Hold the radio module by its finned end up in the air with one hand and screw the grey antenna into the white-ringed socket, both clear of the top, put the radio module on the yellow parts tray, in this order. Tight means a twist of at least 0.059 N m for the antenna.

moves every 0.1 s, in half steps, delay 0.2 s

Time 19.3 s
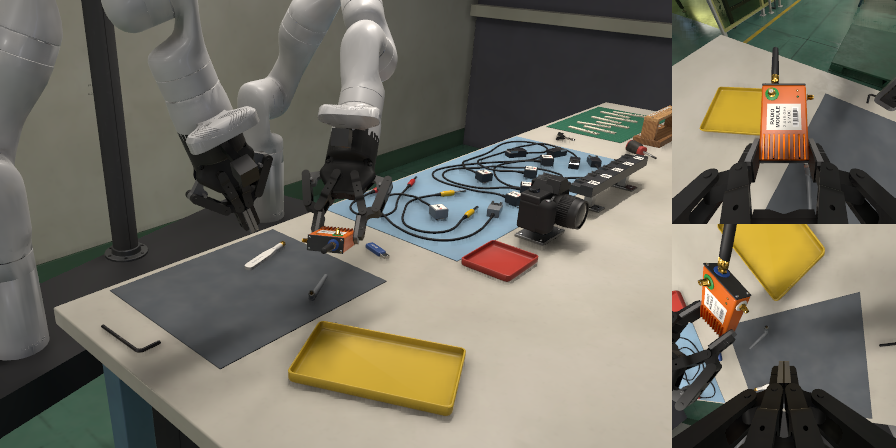C524 R475591457530594516420534451000e409491506 L505597462485568428403502523049e510498584

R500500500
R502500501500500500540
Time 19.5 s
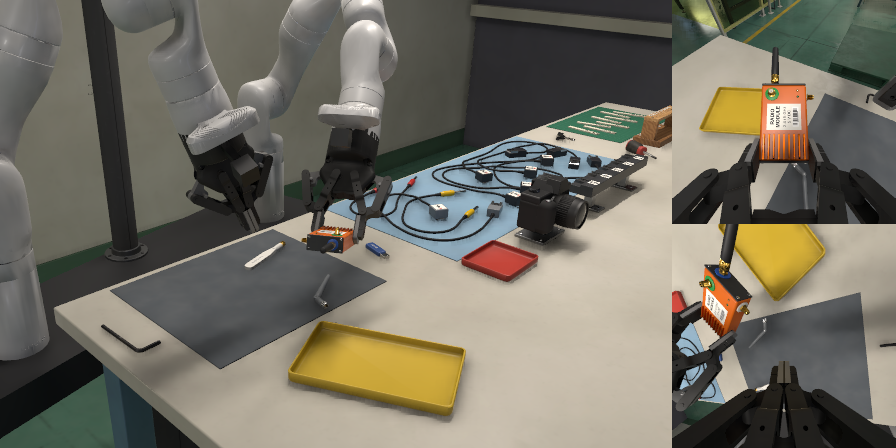C524 R475591457530594516420534451000e409491506 L505597462485568428403502523049e510498584

R512508510493510502540e513518540 L519504493501500504500
R524520522485524508540e523542587 L545508483501500509500
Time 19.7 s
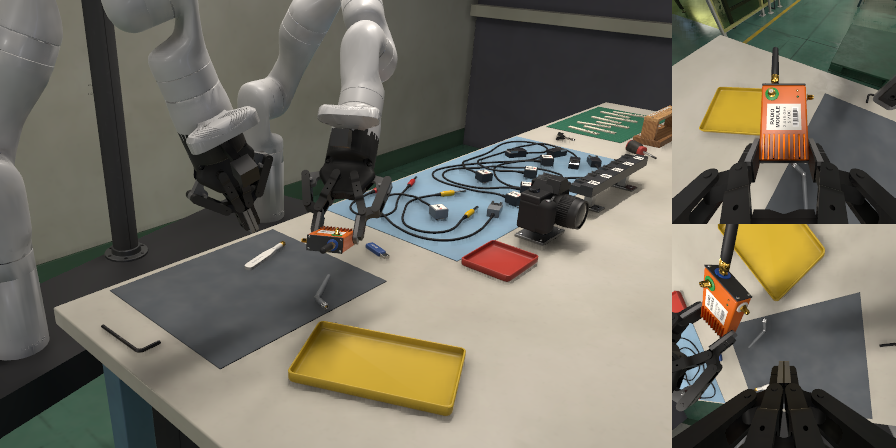C524 R475591457530594516420534451000e409491506 L505597462485568428403502523049e510498584

R535528536480530511540 L568512477503500511500
R536526532478532510540 L566510477501500511500
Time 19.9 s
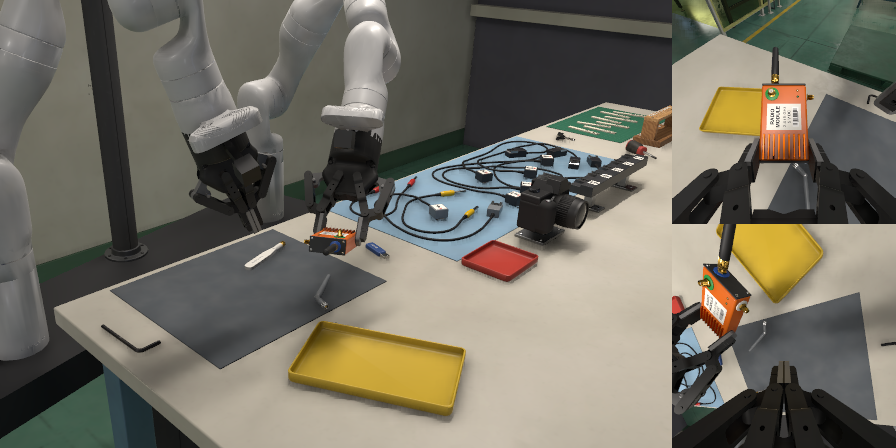C524 R477592459529595509415530456000e412495514 L509598461483568429403499523049e513500582

R534526532478530510540 L560510477501500511500
R532526531478530510540 L560510477501498511500
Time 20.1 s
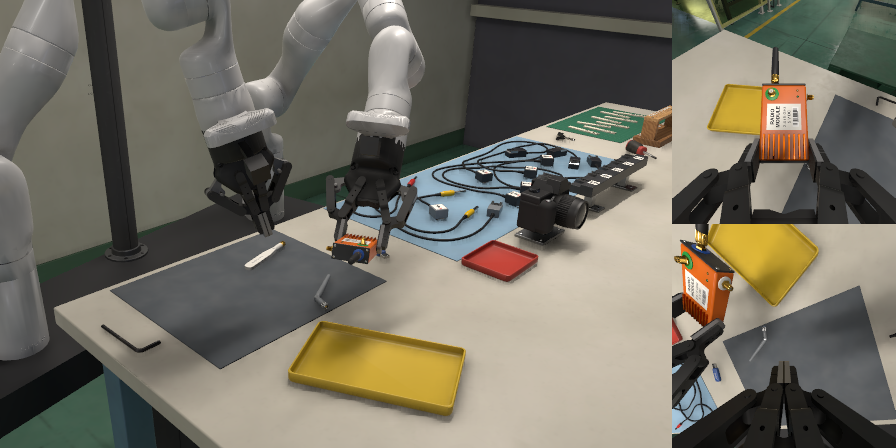C524 R481595462525597498409523465000e415502526 L517599458479568430403495523049e518504580

R533526529478530510540 L560512477501500511500
R532526531480530511540 L557510478501500511500
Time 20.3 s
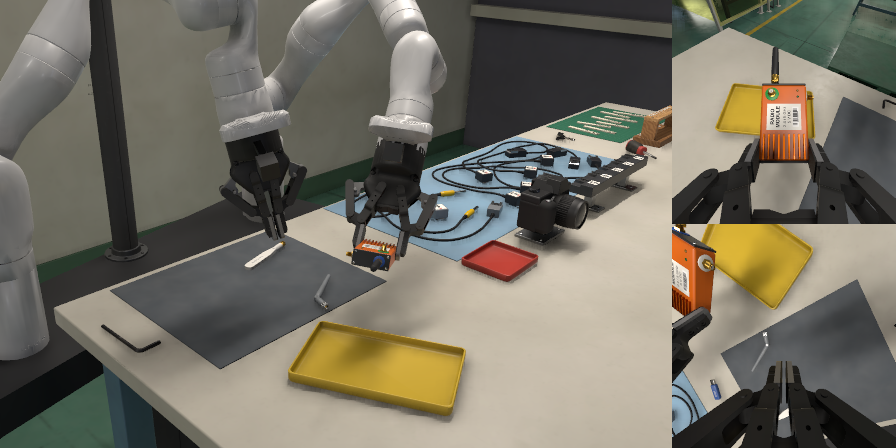C524 R484597465522597490406518472010e417506531 L522600456478568430403492523049e520506579

R531526528481528509540e544606566 L552508481501500509500
R531524528481528509540e552622560 L529504488500500506500
